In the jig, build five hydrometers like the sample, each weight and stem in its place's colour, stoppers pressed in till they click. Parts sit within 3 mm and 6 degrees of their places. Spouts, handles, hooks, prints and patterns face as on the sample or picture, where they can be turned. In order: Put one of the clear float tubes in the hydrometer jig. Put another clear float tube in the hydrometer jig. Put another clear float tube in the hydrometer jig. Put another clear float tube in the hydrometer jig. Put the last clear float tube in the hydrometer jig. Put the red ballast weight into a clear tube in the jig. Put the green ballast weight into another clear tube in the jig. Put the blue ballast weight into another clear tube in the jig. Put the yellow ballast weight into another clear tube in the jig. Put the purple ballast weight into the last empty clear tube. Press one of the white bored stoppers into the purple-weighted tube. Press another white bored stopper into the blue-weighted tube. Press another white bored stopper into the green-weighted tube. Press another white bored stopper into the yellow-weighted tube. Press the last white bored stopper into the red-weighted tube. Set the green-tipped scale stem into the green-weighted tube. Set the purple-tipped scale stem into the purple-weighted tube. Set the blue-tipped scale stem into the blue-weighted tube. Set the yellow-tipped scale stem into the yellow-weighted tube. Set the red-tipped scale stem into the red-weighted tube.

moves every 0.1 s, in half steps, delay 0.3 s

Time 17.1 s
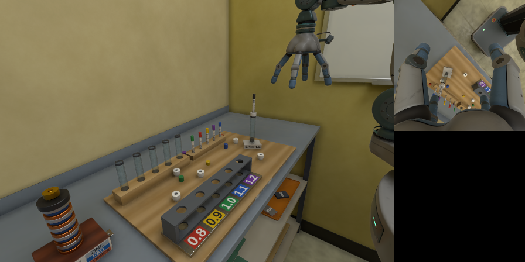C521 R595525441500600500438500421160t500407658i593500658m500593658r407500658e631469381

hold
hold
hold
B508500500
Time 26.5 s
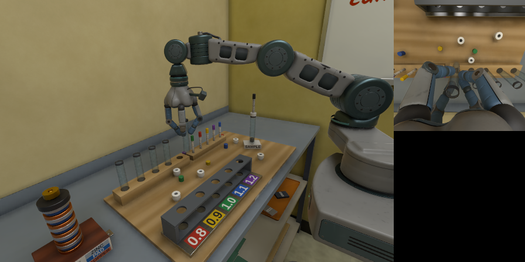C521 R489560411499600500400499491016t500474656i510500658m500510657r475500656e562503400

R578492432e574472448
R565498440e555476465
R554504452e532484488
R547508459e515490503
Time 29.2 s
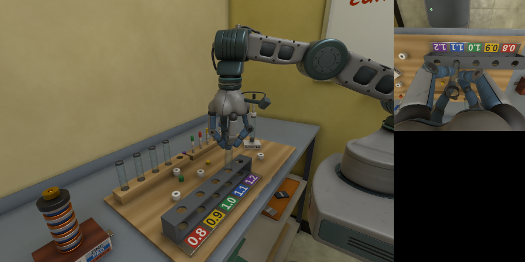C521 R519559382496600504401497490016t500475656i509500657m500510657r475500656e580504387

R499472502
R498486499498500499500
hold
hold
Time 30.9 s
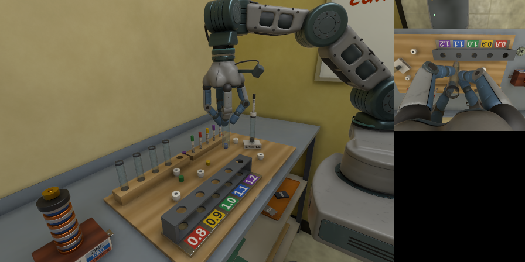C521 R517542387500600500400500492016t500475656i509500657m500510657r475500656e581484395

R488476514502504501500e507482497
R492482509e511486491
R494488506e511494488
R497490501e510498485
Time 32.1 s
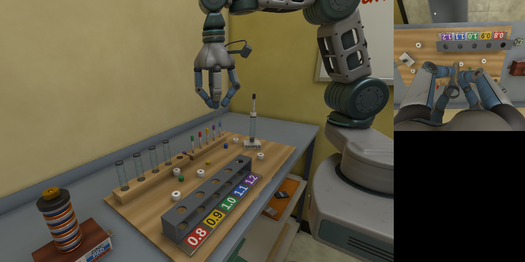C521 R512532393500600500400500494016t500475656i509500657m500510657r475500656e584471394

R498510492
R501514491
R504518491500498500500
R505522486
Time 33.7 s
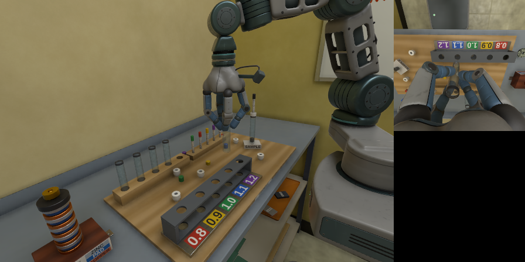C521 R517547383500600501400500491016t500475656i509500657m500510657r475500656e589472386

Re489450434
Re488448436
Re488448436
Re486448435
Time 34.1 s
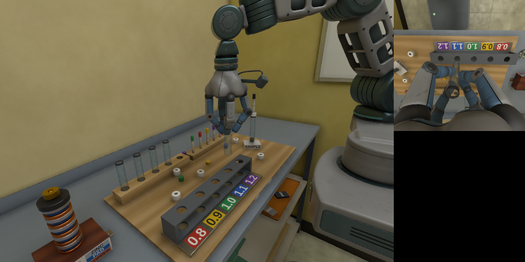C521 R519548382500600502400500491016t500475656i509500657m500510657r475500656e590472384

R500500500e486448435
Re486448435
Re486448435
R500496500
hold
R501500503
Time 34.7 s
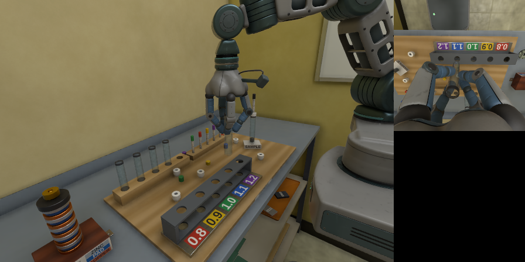C521 R519548382499600502400500491016t500475656i509500657m500510657r475500656e590472384

R500512500498500499500
R500524500
R499538502e493498507
R500546500497500501500e489496509
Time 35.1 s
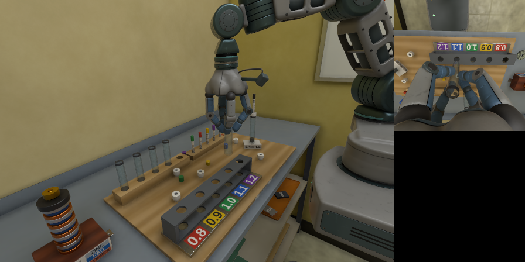C521 R519549382500600500401500490016t500475656i509500657m500510657r475500656e590473385

R500540500e490498508
R503526499498500499500e492500504
Re496500502
R500502500
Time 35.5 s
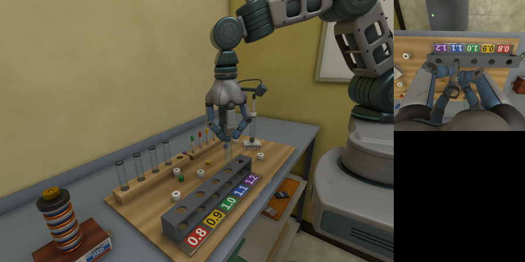C521 R519557382500600498400500490016t500475656i509500657m500510657r475500656e588473386

hold
R500500500
hold
hold
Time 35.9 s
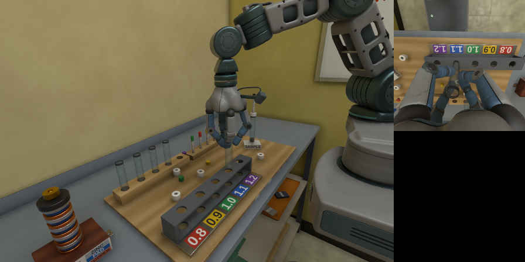C521 R519559382501600498400501490016t500475656i509500657m500510657r475500656e587473387

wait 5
R500502500
R500504500
hold
hold
hold
R501502498502500504500
R503504495507500507500
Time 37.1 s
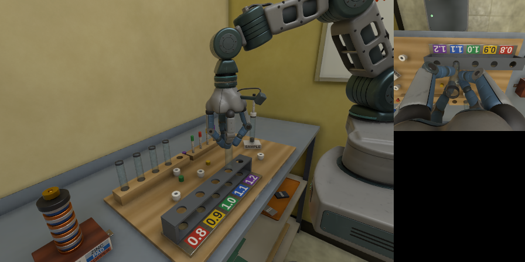C521 R519559382501600498400501490016t500475656i509500657m500510657r475500656e587473387

R507504493510500510500e517482490
R509506494512502511500e517478492
R507506493512500511500e516482494
R507508493509500508500e511488495
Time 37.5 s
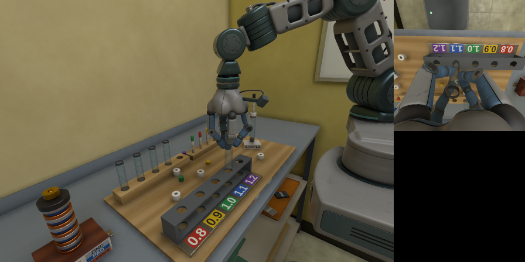C521 R520560381496600502401497490016t500475656i509500657m500510657r475500656e590471385

R505508496505500503500
R500510500
R498512499
R500512500
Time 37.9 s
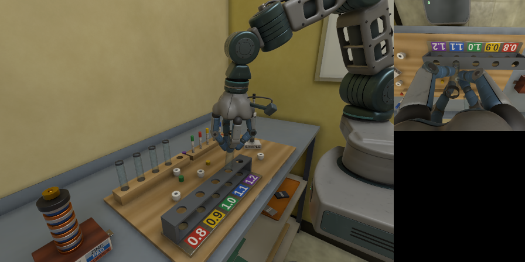C521 R521562380491599509401492490016t500475656i509500657m500510657r475500656e592468384

R500512500e491496506
R499510502498500499500
R495510504496500495500
R498510503494500494500
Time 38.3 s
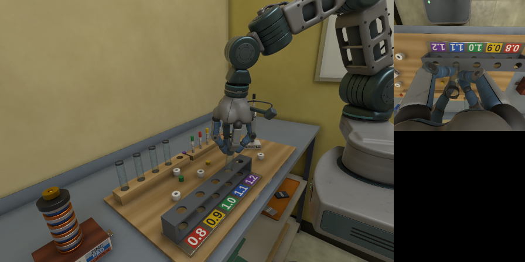C521 R521564380491599509401492490016t500475656i509500657m500510657r475500656e590468385

R496510502496500495500
R495510504496500495500
R495510504494500494500
R495510504494500494500
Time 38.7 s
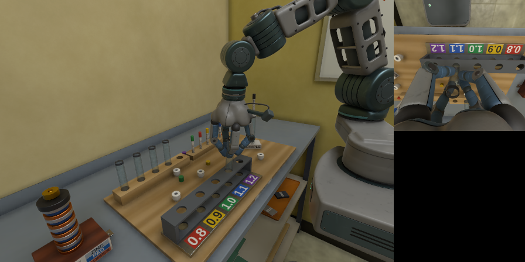C521 R520567381494600506401495490016t500475656i509500657m500510657r475500656e587469386

R495510504496500495500
R498510503495500497500e482500509
R499512502497500498500
R499512502
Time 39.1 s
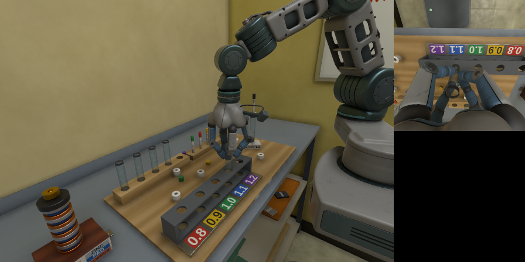C521 R519569381499600503400499490016t500475656i509500657m500510657r475500656e584471387

R500512500
R500510500
R500510500
R500512500
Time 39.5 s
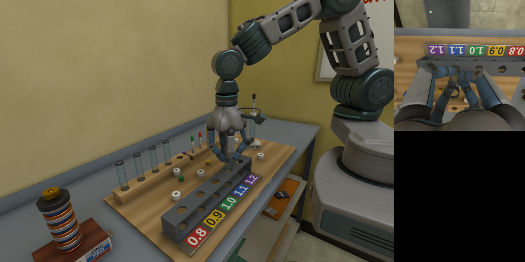C521 R519572382500600501400500490016t500475656i509500657m500510657r475500656e581471388

R501512498
R500512500
R500510500
R500510500
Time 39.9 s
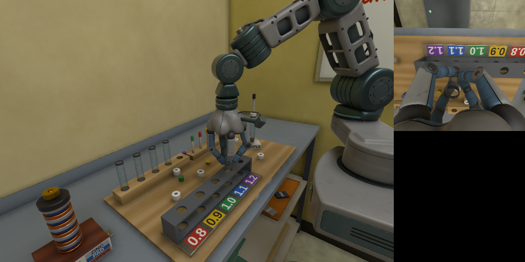C521 R519574381500600501400500490016t500475656i509500657m500510657r475500656e580471388

R500510500
hold
hold
Rt500508497i483500490m500484490r514499494
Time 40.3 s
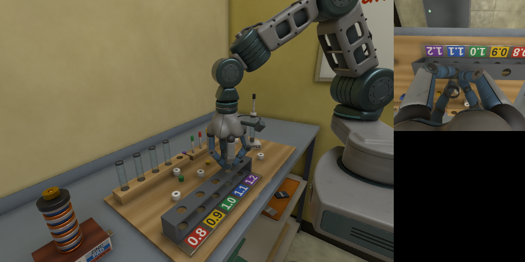C521 R519576382500600501400500490016t500475656i509500657m500510657r475500656e579472388

Rt500504499i492500496m500493496r506500498
Rt500499500i501500500m500501500r499500500
Rt500497500i503500500m500503500r497500500
Rt500496500i504500500m500504500r496500500
Rt500488500i517500499m500518499r489500500
Rt500490501i521500500m500520500r489500501
Rt500496501m500517500r495500501
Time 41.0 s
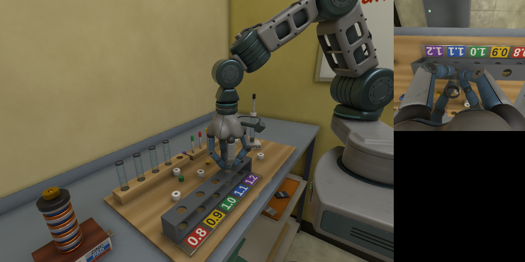C521 R519576382500600501400500490024t500471656i514500658m500514658r471500656e579472388

Rt500503501r501500501
hold
Rt500502500
hold
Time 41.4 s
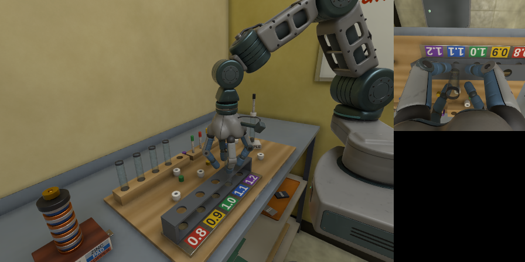C521 R519576382500600501400500490049t500464657i532500658m500532658r464500657e579472388

hold
R500492500498500499500
R500480500496500499500
R500466500
R499454502
R500444500
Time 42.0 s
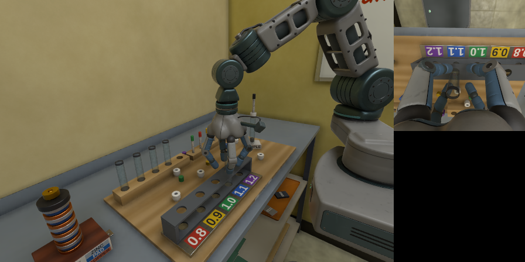C521 R519575381500600500400500490048t500466657i534500658m500533658r466500658e580472388

R495436504
R470436519
R440442535t500501500i498500500m500499500r501500500
R419456544t500504499i493500498m500494498r506500498
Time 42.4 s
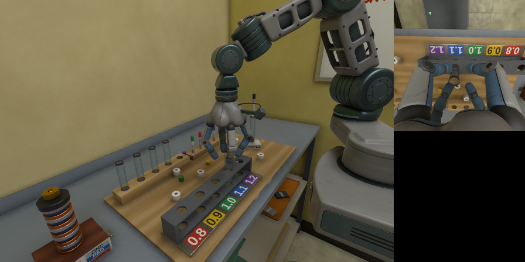C521 R519565382500600499400500490048t500466657i534500658m500533658r466500658e584469389

R410468550t500503500i497500500m500497500r503500500
R408482554t500504499i493500498m500493498r507500498e420536518
R407494555t500499500i501500500m500501500r499500500
R407506555t500500501m500501501r499500501
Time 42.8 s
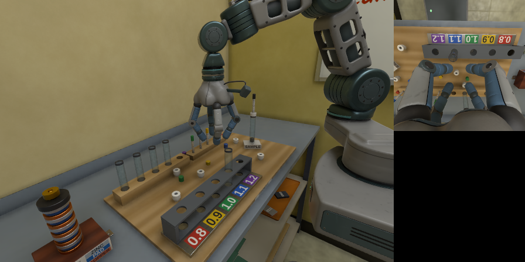C521 R506553389500600499400500490043t500469657i530500657m500531657r469500657e574471393

R405514554t500499501i503500501r498500501
R406522553
R414526548
R434524537
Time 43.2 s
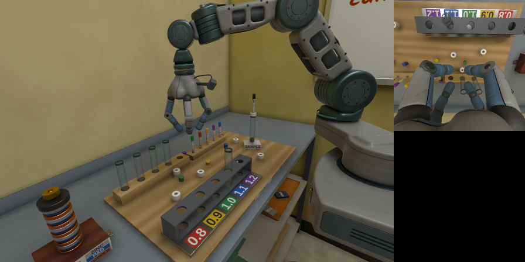C521 R484553403501600499400500490042t500469658i530500657m500530657r470500657e555480398

R456516526
R479508513
hold
hold
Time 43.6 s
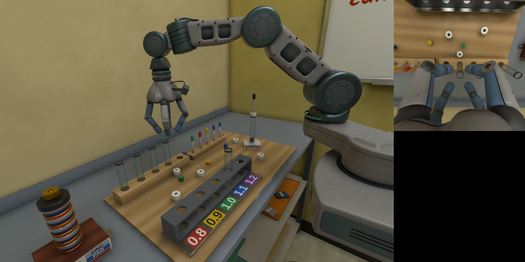C521 R470557410501600499400501490042t500469658i531500658m500530658r470500657e540487401

hold
hold
hold
R500500500
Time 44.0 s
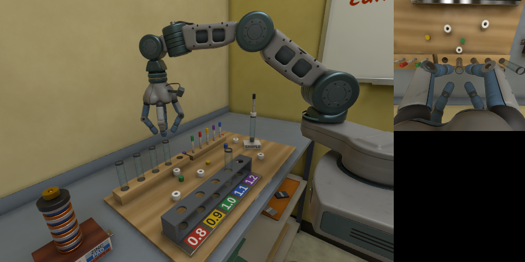C521 R469557411500600499400500490042t500469658i531500658m500530658r470500657e540488401

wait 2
R500520500
R500542500e498518503
R499558502e497524505
R501564503e495524504
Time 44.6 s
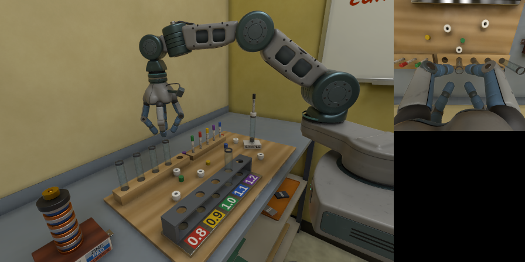C521 R469560411500600499400500490042t500469658i531500658m500530658r470500657e540488401

R502564501e495522504
R501558498t500501500i499500500m500499500
R500540500t500504499i494500498m500493498r506500498
R500526500t500502500i497500500m500498500r502500500
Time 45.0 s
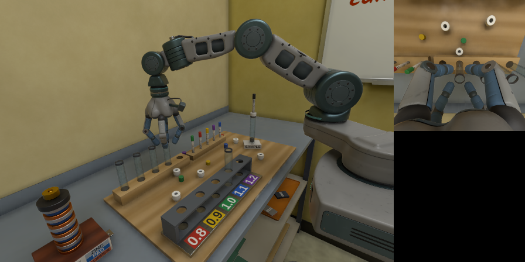C521 R469572412500600499400500490042t500469658i531500658m500530658r470500657e539493401

Rt500504499i493500498m500493498r506500498
R500502500t500499500i501500500m500501500r498500500
Rt500500501i502500501r499500501
R500500500i503500501m500503501
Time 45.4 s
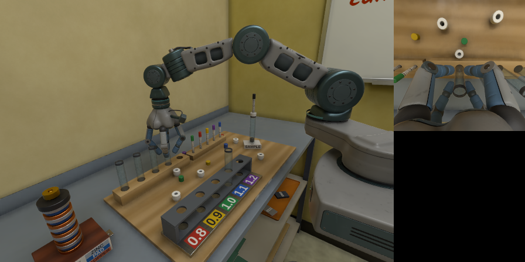C521 R469578412500600499400500490035t500472657i526500657m500526657r473500657e538495402

Rt500504500i497500501m500497501r503500501
Rt500506499r504500500
Rt500506499i495500500m500495500r505500500
Rt500505500i495500500m500495500r505500500
Rt500504500i495500500m500495500r505500500
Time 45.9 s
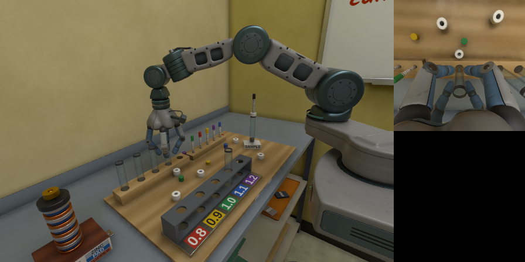C521 R469578412500600499400500490031t500475657i525500658m500525658r474500657e538495402

Rt500504500i495500500m500495500r505500500
Rt500499500i495500500m500499500r505500500
Rt500502499i497500499m500496498r503500499
Rt500507497i490500495m500489495r509500495
